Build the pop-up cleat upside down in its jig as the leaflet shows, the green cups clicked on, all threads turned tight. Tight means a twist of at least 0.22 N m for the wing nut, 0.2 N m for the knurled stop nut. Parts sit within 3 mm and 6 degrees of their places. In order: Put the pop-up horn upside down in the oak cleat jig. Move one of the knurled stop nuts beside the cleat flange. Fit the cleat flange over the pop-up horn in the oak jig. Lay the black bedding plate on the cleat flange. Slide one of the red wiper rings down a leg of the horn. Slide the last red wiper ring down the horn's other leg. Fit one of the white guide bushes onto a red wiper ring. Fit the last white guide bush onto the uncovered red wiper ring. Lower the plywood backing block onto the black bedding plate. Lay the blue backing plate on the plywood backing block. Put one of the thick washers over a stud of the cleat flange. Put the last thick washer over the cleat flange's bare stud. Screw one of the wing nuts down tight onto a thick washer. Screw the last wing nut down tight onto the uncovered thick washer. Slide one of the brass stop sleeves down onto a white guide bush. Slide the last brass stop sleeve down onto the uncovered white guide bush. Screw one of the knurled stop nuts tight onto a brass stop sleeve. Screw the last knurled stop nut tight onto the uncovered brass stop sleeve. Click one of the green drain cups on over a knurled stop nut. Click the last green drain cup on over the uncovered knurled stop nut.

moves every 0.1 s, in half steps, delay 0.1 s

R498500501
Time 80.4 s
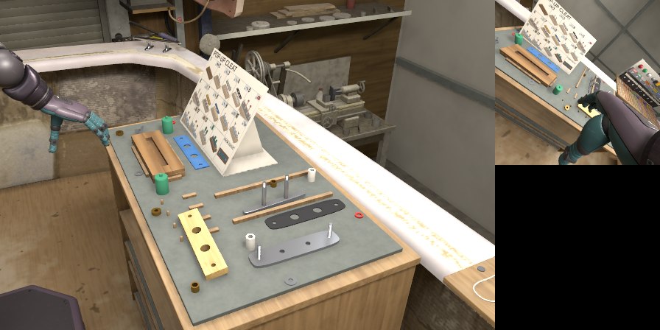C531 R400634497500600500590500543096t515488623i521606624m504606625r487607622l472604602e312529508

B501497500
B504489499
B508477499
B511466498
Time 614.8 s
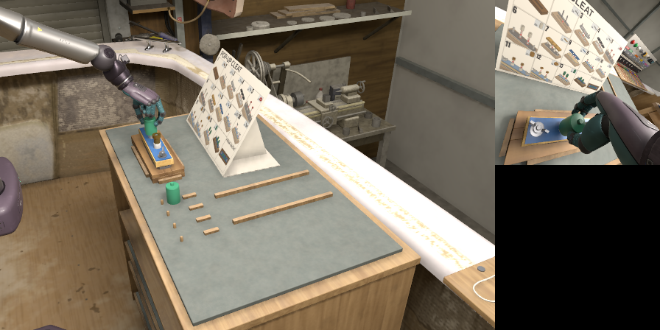C531 R424664588501600500599499490029t515524624i525568625m506569625r490543556l478542551e332570544

R499522496
R499518496
R499518496
R498522497
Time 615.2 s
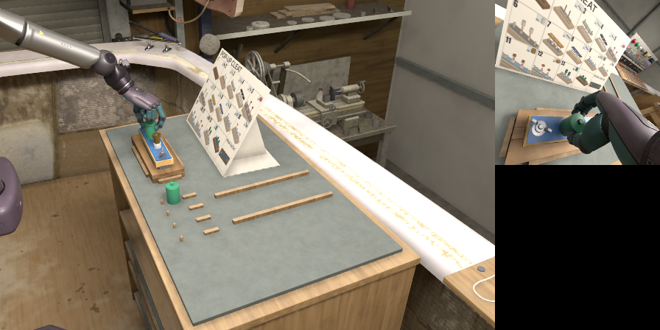C531 R424667588501600500599499490029t515524624i525568625m506568625r490543556l478542551e332572546

R498526497
R498528497
R498528497
R498528497
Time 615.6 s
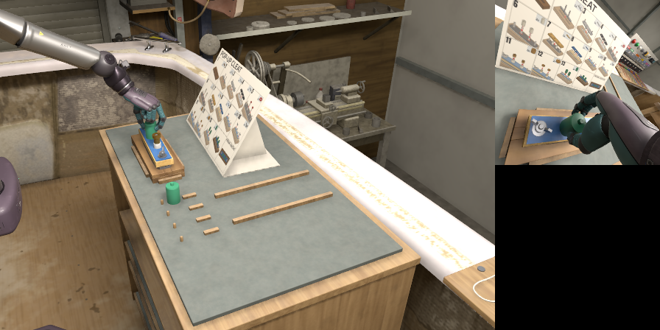C531 R424668588501600500599499490029t515524624i525568625m506568624r490543556l478542551e332572546

R498526497
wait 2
R498516497
R498510497
R498504497
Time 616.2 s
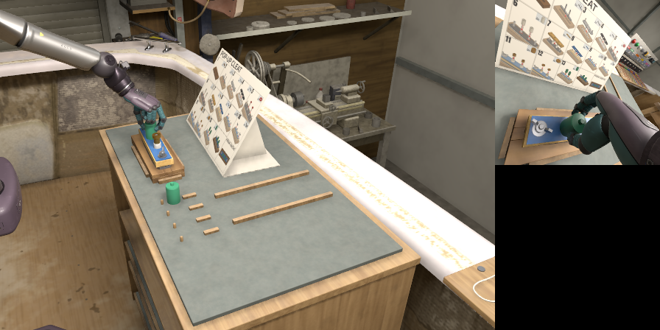C531 R424669588501600500599499490029t514523624i525567625m505567623r490543556l478542551e332573546

R498498497
R498496497
R498494497
R498494497
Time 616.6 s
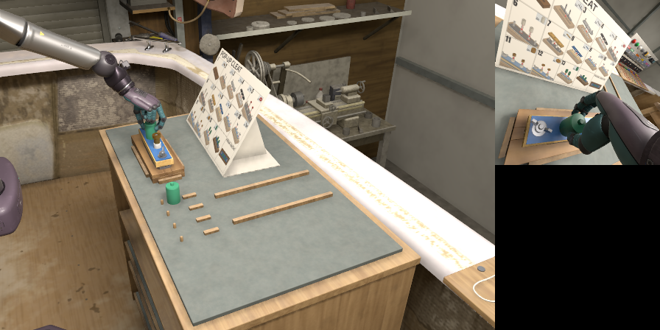C531 R424668588501600500599499490029t514523624i525567625m505567624r490543556l478542551e332572546

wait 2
R498498497t503526492i498488497m500488496r500500499
R498500497t501509498i499496499m500496499r500500499
Rt500499500i500501500m500501500r500500501
Rt500497500i500503500m500503500r500500501
Rt500495500i500504500m500504500
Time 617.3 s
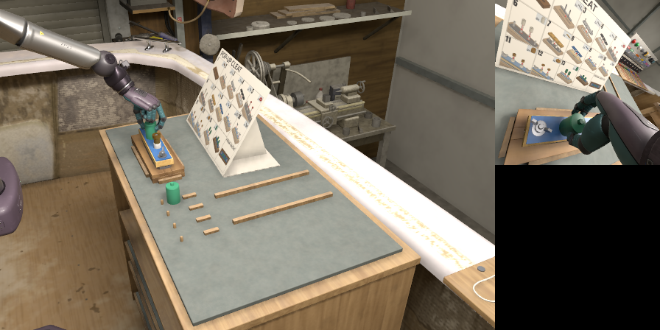C531 R424668588501600500599499490032t515522624i525569625m506569624r490543556l478542551e332572546

R499496498t500491500i499509500m500510500r500499502l501498502
R500474497t500494500i499508500r500497504l500499503
R502450493t500498500i499504500m501504501r500497504l500498506
R509434471502506499500r500497504
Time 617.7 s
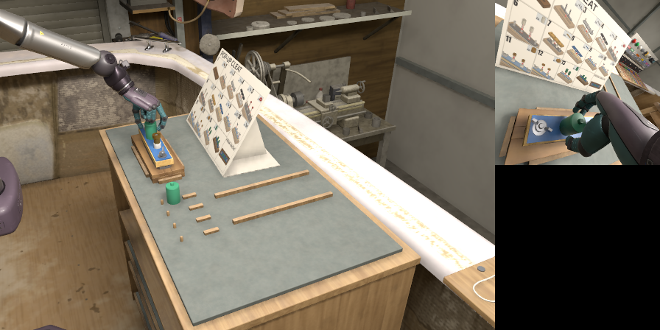C531 R424668588501600500599499490046t514515624i524576625m506577625r490542558l479541553e332572545

R520438443500516500500r500500502l500500503
R534464405501528502500r500500502l501500502
R546492377501536502500r500500502
R554514358501542502500r500500502
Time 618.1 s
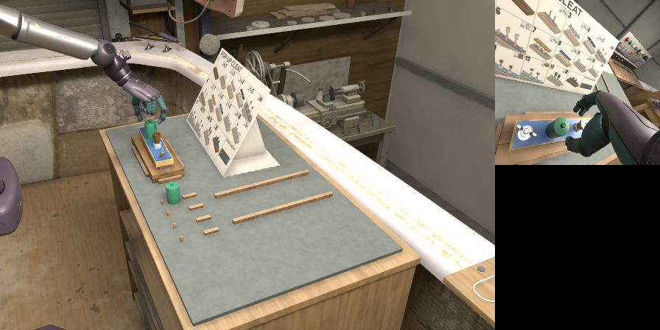C531 R426658582501600500599499483048t514515624i524578625m507578626r490540563l478540558e332567540

R557526351500544500500l500500501
R557528348500546500500r500501501
R557530348500546500500r500501501
R559530347500546500500
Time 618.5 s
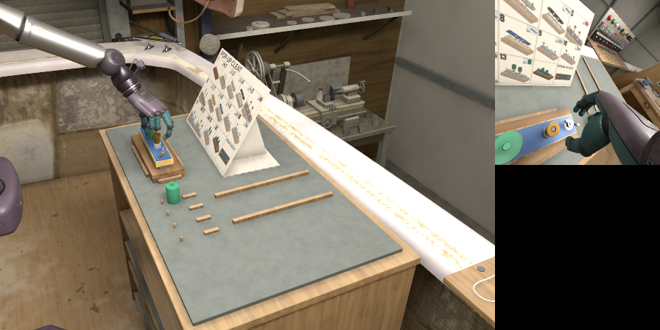C531 R435661560500600501592500461048t514515624i524578625m507578626r490540565l479539559e336567539

R557530348500544500500r500500501
R557528351499544498500
R551528360499540498500
R539534391500532500500
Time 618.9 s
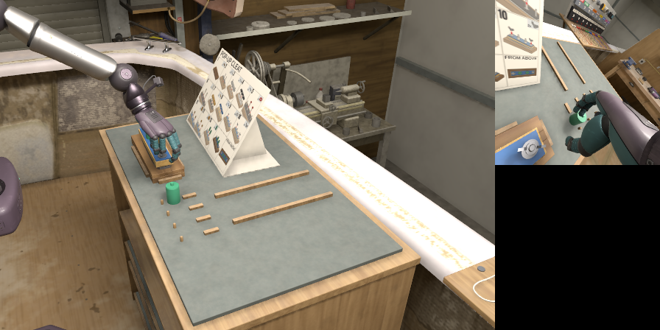C531 R444666536500600501580500440048t514515624i524578625m507578626r490540566l479539560e344569541

R525538427500522500500
R511532462
hold
hold
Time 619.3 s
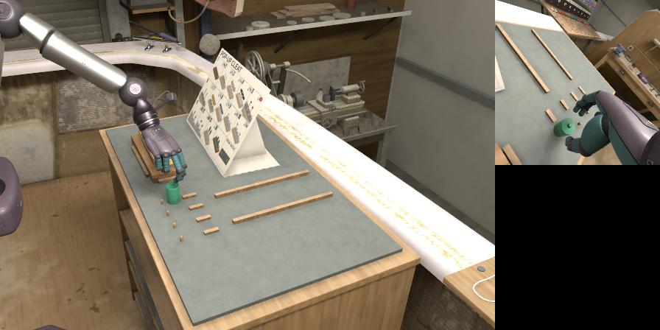C531 R449672522500600501570500429048t514515624i524578625m507578626r490540566l479539560e353572543

hold
hold
R499516496
R496530495
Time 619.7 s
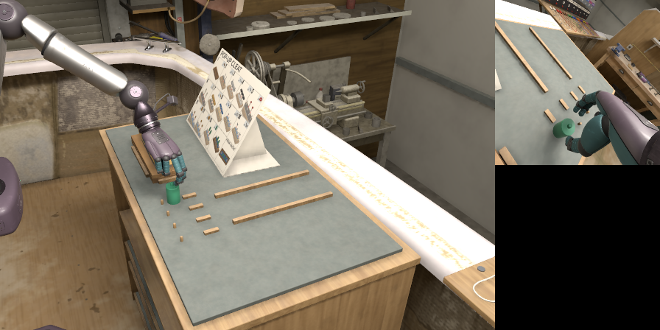C531 R449673522500600500570500428048t514515624i524578625m507578626r490540566l479539560e353573544

R496546495
R498548497
R498544497
R499532498
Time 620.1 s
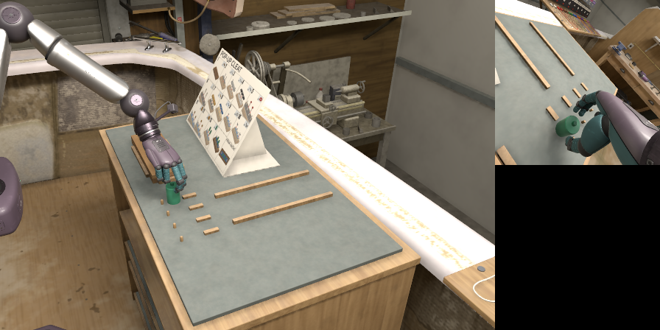C531 R449680521500600500570500428048t514515624i524578625m507578626r490540566l479539560e355576546

R499520496
hold
hold
R499500498
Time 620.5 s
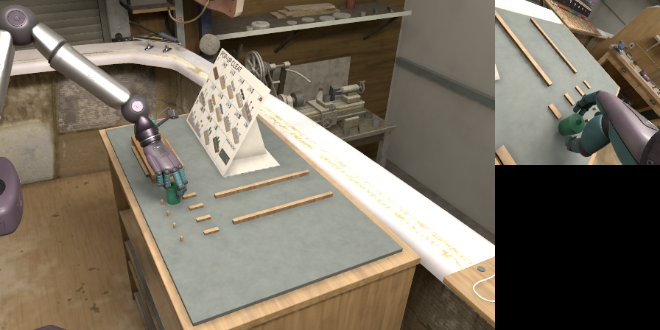C531 R449683521500600500570500429048t514515624i524578625m507578626r490540566l479539560e357578547

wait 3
Rt501505500i500495500m500495500
hold
Rt500505500i500495500m500495500
Rt500504500i500495500m500494500
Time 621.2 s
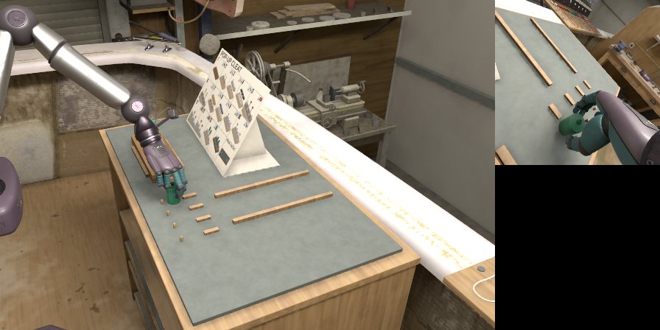C531 R449683521500600500570500429041t515518624i524574625m507574626r490540566l479539560e357578548

Rt500504500i500495500m500495500
Rt500504500i500495500m500494500
Rt500499500i500499500m500499500
Rt500506499i499498500m500497499r500500499l500500499
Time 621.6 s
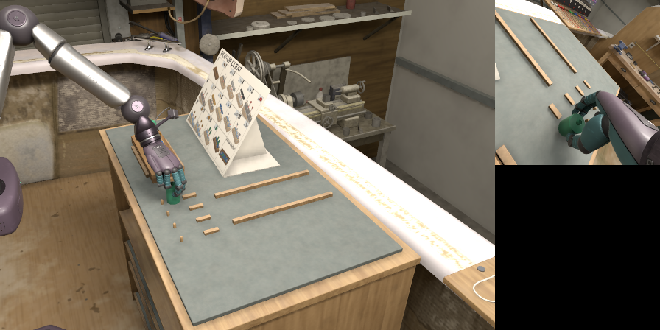C531 R449683521500600500570500429033t515521625i524569626m507569626r490540566l479539560e357578548

Rt501514497i499495498m500495497r500500497l500500497
Rt502519496i499492498m499492497l501500497
R500496497t501517496r500500497
R500484497t501517496i499491498m500492497r500500497l501501498
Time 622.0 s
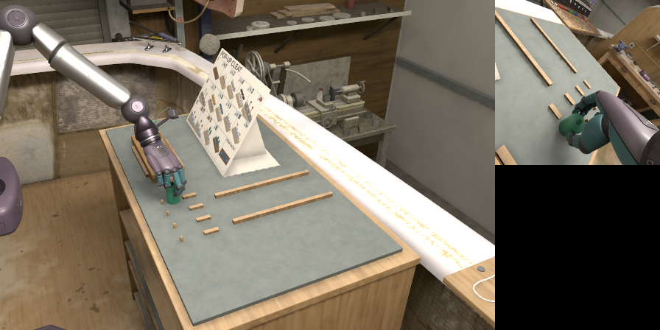C531 R449683521500600500570500429031t515523624i524569625m506568625r490540563l479539557e357578548

R499464498l500500498
R497432502500498500500m500491497r500500497l500500498
R494406512500494500500r500500497l500500498
R483396540500482500500
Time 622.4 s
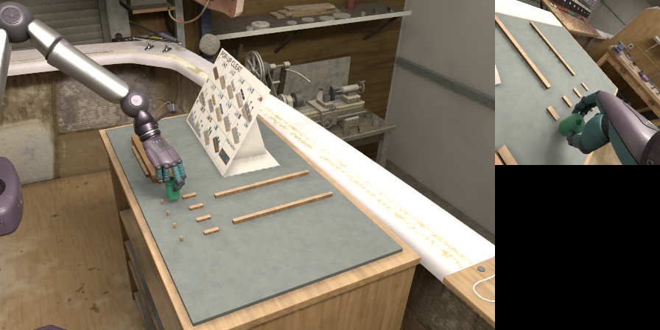C531 R449677522500600500570500429031t515523624i524569625m506568625r491540560l479540554e355576546

R471400571500470500500r499501498l500501498
R459414605500456500500
R451428628500448500500
R446438642500442500500m500492498r500501499l500501499
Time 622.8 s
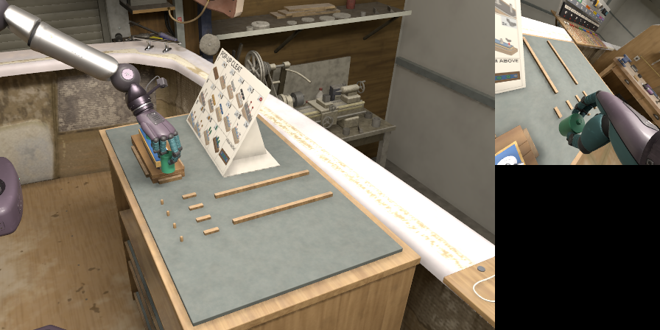C531 R445662533500600500581500441031t515523624i524569625m506568625r490541558l479541552e345567539

R443442649500440500500
R443442649500440500500
R444448643501442502500r500501499
R454468619503452500500
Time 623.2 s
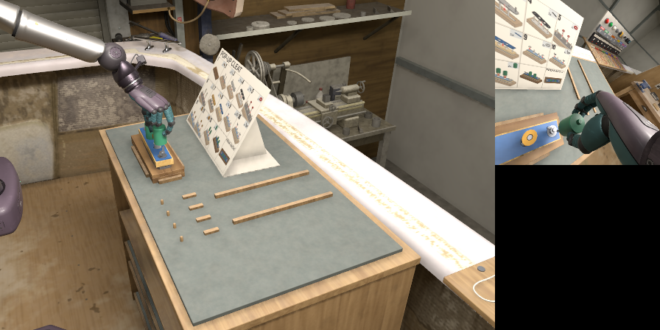C531 R436653557500600500595500470031t515523624i524569625m506568625r490541557l478542551e336562533

R465492588503464500500
R478504551502478499500
R488506524
hold
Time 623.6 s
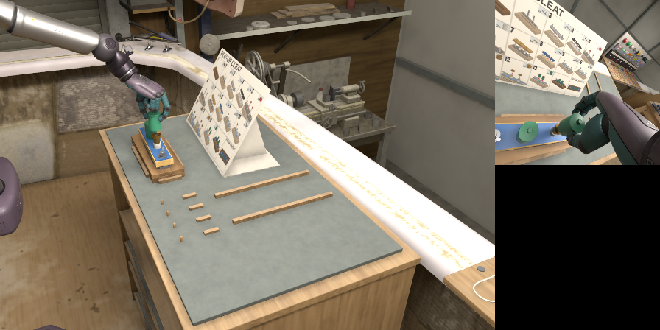C531 R431651571500600500599500489031t515523624i524569625m506568625r490542556l478542551e334561531

hold
hold
R500512497t501520495i499489498m500490497r500501500
R500524497t502531490i498484496m499485494
R500532497t502533488i498483495m499484493
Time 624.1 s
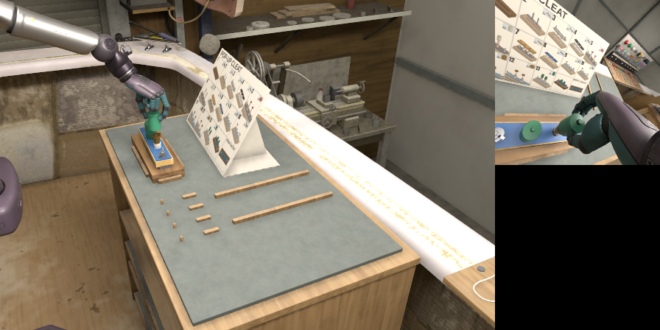C531 R431651572500600501600500490030t515523624i524569625m507568626r490542556l478542551e334561531

R499532496t503534488i498482495m499483493
R499528496i498482494
R499528496
R500526497
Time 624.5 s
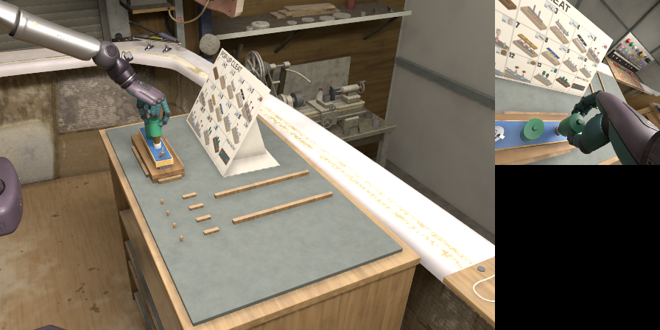C531 R431656572500600501599500490029t514523624i525568626m506568625r490543556l478542551e335563533

R500528497
R498532497
R498538497
R498536497
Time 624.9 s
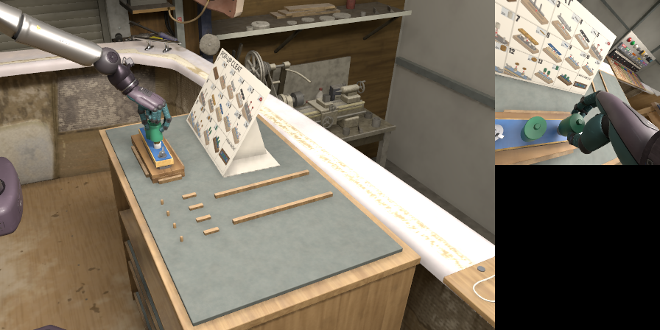C531 R431661572500600501599500490029t514523624i525567625m506567625r490543556l478542551e336564536

R499530498
R500524497
R500520497
R500518497t505535487
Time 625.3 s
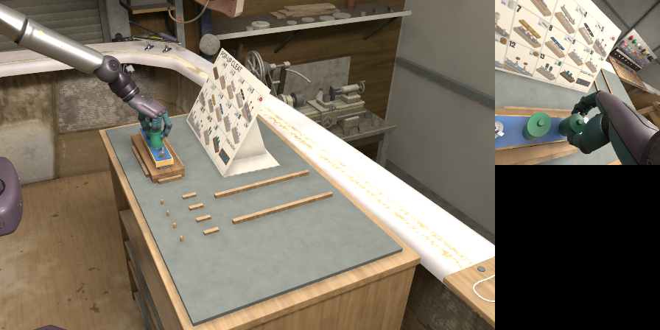C531 R431667572500600501599500490029t514523624i525567625m506567625r490543556l478542551e336566539

R498520497
R498524497
R498526497
R498528497
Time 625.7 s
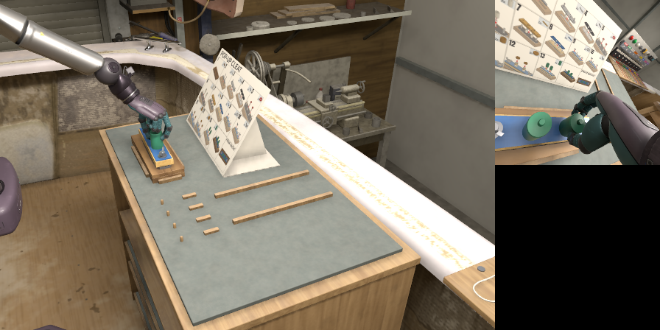C531 R431667572501600501599499490029t514523624i525567625m506567625r490543556l478542551e337567540

R498530497
hold
hold
hold
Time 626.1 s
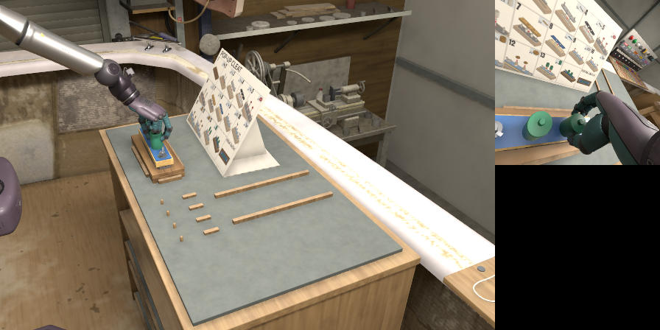C531 R431668572501600501599499490029t514522624i525566625m506566624r490543556l478542551e337568540

R498518497
R498510497
R498504497
R498498497
R498496497
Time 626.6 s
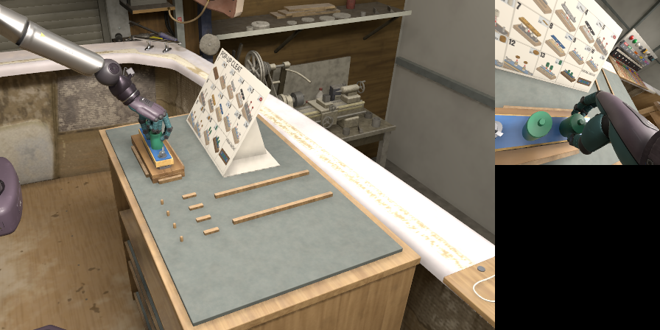C531 R431668572501600501599499490029t514522624i525566625m506566624r490543556l478542551e337567540

R498494497
R498494497
hold
Rt505535487
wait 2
R499498498t502518496i498492498m500491497
R499500498t500499500i500499500m500499500
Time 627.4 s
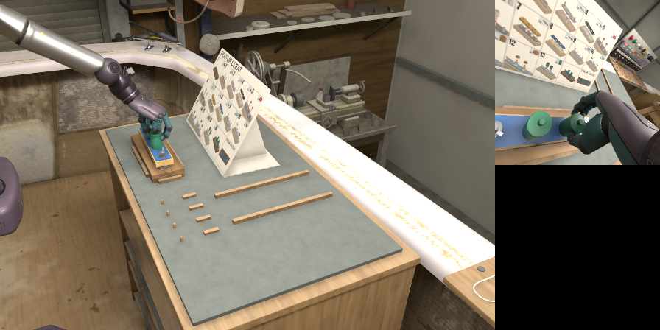C531 R431668572501600501600499490029t514522624i525567625m506567625r490543556l478542551e336567540

Rt500498500i500502500m500502500
Rt500497500i500504500m500504500
Rt501492500i500510500m500510500r500499502l500499501
R498496497t501493500i499510500m500511500r500498504l500498504
R499482496t501497500i499506500m500506500r500499503l500499503
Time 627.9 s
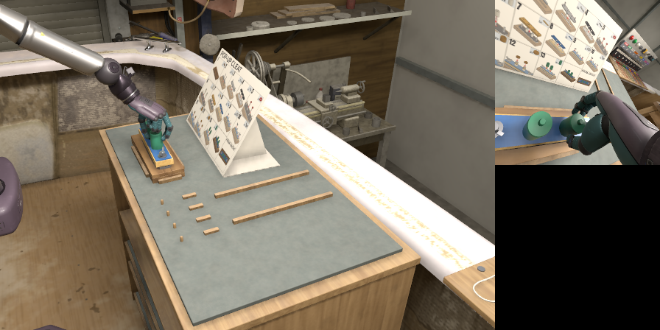C531 R431668572501600501599500490040t514517624i525572625m506572625r490542557l478541552e336567540

R499462496r500499506l501499506
R500436497l501499504
R499416498t500501500r500499504l501499504
R499414498r500500502
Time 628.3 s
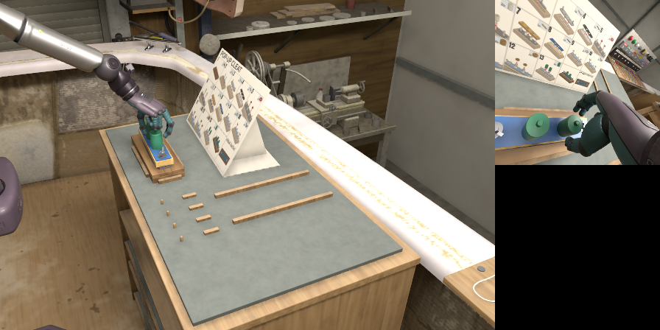C531 R431664572500600501599500490049t515514624i524578625m506579625r490540563l479539558e336565537

R498426497r500500502l500500501
R499450496
hold
hold
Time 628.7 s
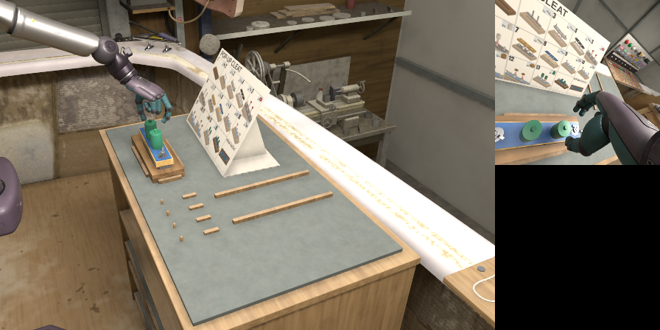C531 R431652572500600501599500490049t515515624i524578625m506579625r490540566l479539560e334561531

hold
R499498498
hold
R499498496t500505500i500495500m500495500
R505492486
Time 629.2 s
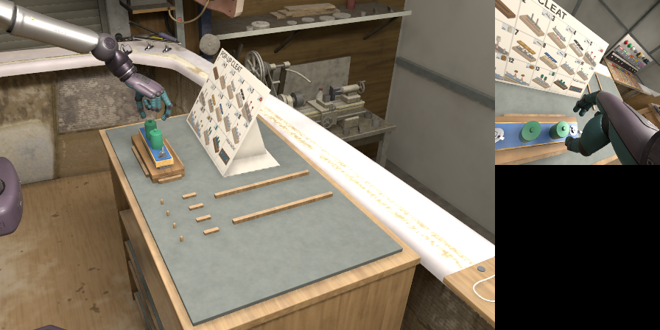C531 R431650572500600501599500490049t515515624i524578625m506579625r490540566l479539560e334561530

R510492473t500505500i500495500m500495500
R521512447500502500500t501504500i499498500m500498500
R526540428t501514497i499494499m500494498r500500498l500501498
R527566425t500505499i500498500m500498500r500500499l500500499
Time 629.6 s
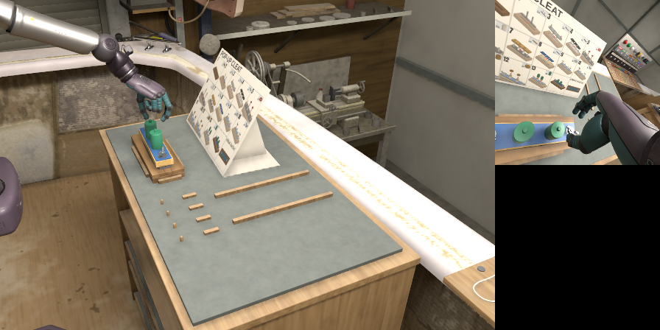C531 R433651567500600501599500490036t515522624i524573625m506572625r490540566l479539560e335560529

R524576438500502500500t500497501i500501501m500501501r500500501l500500501
R515574459r500500501
R508564474t500495501i500501500
R502544486
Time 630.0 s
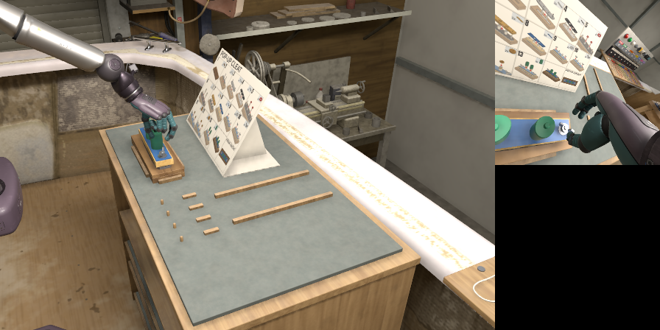C531 R436661559500600500599500489034t515523625i523572626m506572625r490540566l478539560e339561531

hold
hold
hold
R499498498
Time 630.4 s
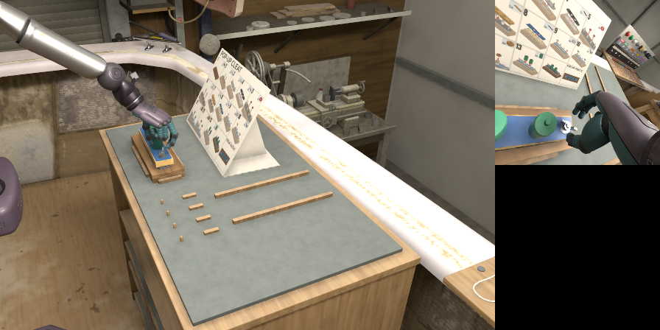C531 R437666558500600500599500489036t515521625i524572625m506572625r490540566l478539560e341563534

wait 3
R500510497
R500522500
R500532500
R499532498
R499530498
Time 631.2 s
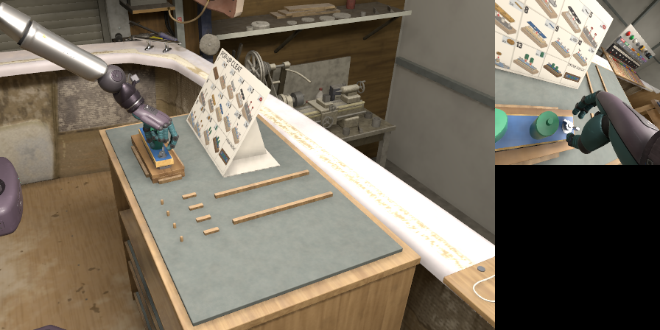C531 R437669558500600500599500489036t515521625i524572625m506572625r490540566l478539560e341565536

R498524497
R498518497
hold
hold
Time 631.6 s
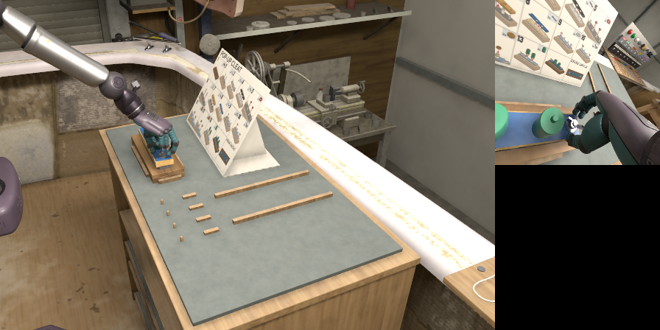C531 R437673558500600500599500489036t515521625i524572625m506572625r490540566l478539560e343566538

hold
hold
R500498497t500507500i500495500m500495500
hold
Rt500506500i500495500m500495500
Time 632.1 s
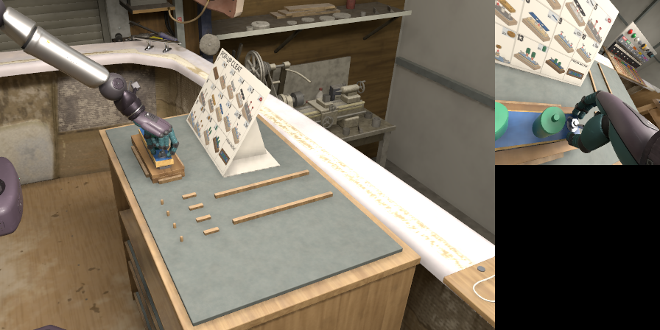C531 R437674558500600500599500489030t515524625i524569625m506570626r490540566l478539560e343567539

Rt500505500i500495500m500495500
Rt500505500i500495500m500495500
Rt500505500i500495500m500495500
Rt500505500i500495500m501495500
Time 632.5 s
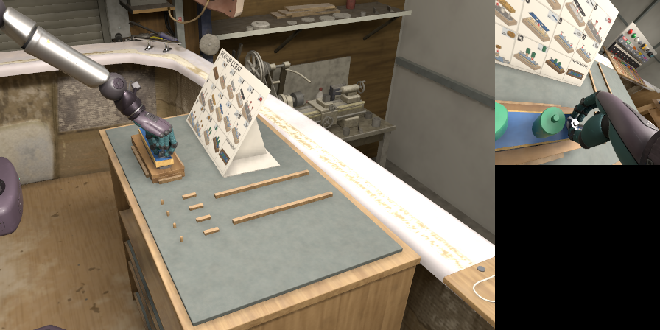C531 R437674558500600500599500489017t515531625i524563625m506563626r490540566l478539560e343567539

Rt500501500i500495500m501495500
Ri500495500m500494500
Rt500505498i500498499m500498499l501500499
Rt501511497i499498499m499497498r500500498l501500498
Rt501515496i499496498m499496497r500500497l501500497
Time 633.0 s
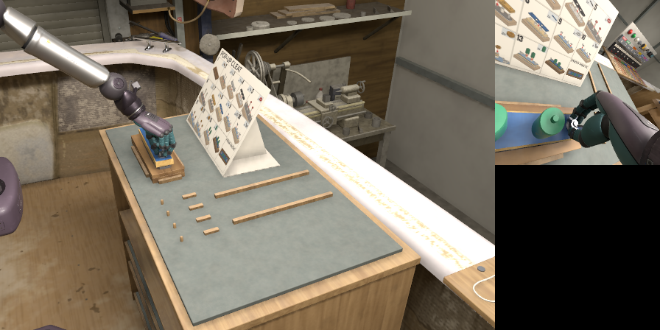C531 R437674558500600500599500488012t515532625i524559626m507559626r490540566l479539560e343567538

Ri499495498r500500497
Rm500495497r500500497l500500497
Rr500500497
Rr500500497l500500498
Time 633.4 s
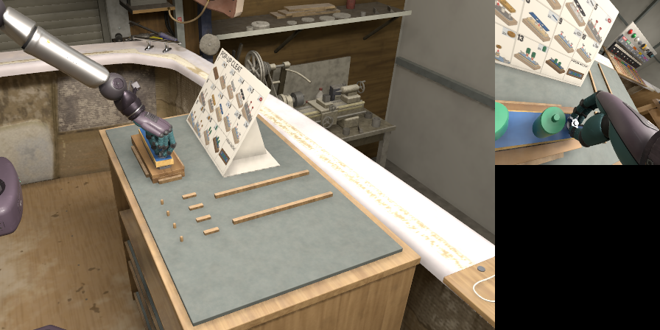C531 R437674558500600500599500489010t515534625i524559625m506559625r490540562l479539556e343567539

R500498497r500500497l501501498
R502498499
R504498499r499501498l500501498
R506498501
R507498500500500500500
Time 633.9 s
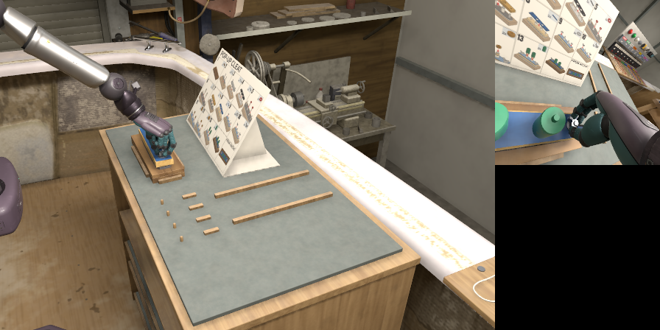C531 R437674558500600500599500489010t515534625i524559625m506559625r491540559l479540553e343567539

R506498501m500495498r500501498l500501498
hold
hold
Rt500510497i499497499m500497499r500501500
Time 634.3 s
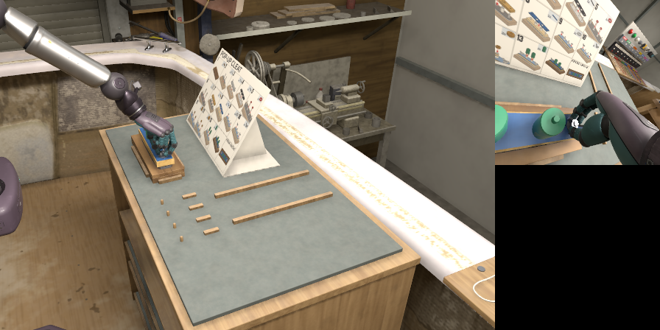C531 R438674558500600500599500488010t515533625i524558625m506559625r490541556l478542551e344567539

Rt500503499i500499500m500499500
Rt500499500i500501500m500501500r500500501l500500501
Rt500497500i500503500m500503500
Rt501496500i500506500m500505500r500499500
Rt501488499i500512500m500512500r500500503l501498503
Rt500490499r500499504l500499503
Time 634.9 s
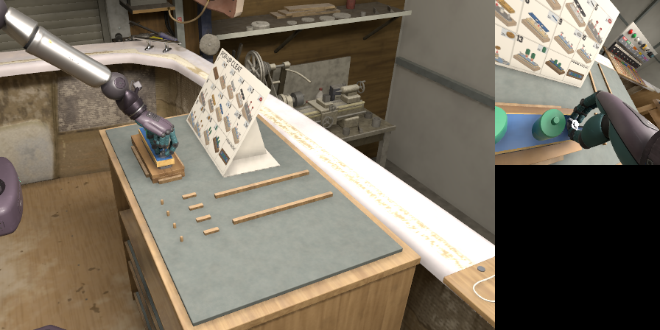C531 R438674558500600500599500488018t515529625i524562625m506562625r490541557l478542552e344567539

Rt500494499l501499505
Rt500499500r500498504l500500503
Rt500501500i500501500l500500503
Rr500500502
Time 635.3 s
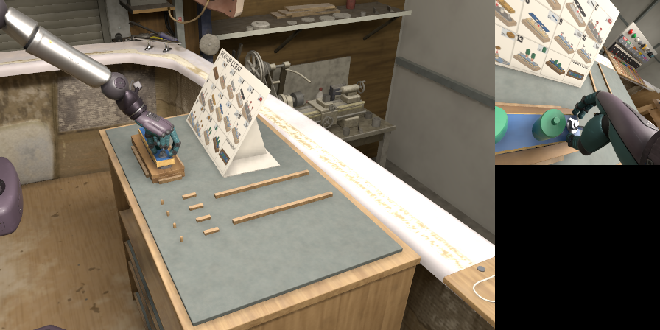C531 R438674558500600500599500488036t515520624i524571625m506572625r490540561l479540556e344567539

Rr500500502
R500494497l500500501
R499474496r500500502
R500448497r500501501l501499501
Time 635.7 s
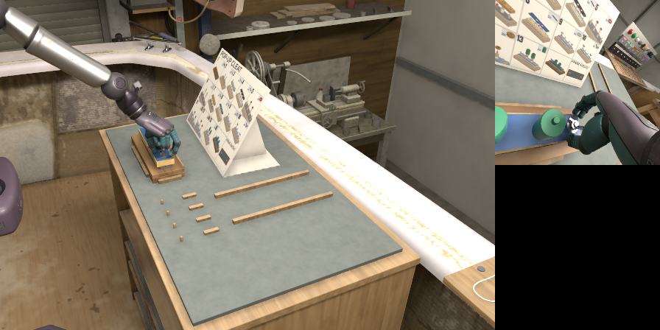C531 R438674558500600500599500489036t515521624i524572625m506572625r490539565l478540558e344567539

R498410497l501499501
R498382497
R498378497
R500392497
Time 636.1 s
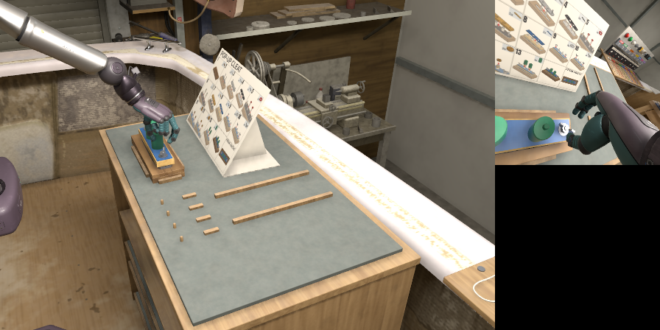C531 R438660558500600500599500489036t515521624i524572625m506572625r490540566l479539560e341562533

R500430497
R500462497
hold
hold
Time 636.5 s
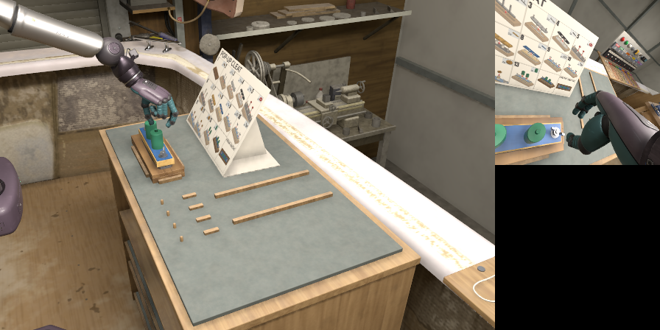C531 R438649558500600500599500488036t515521624i524572625m506572625r490540566l479539560e338558525

hold
hold
R491488512
R483480530
R467490567
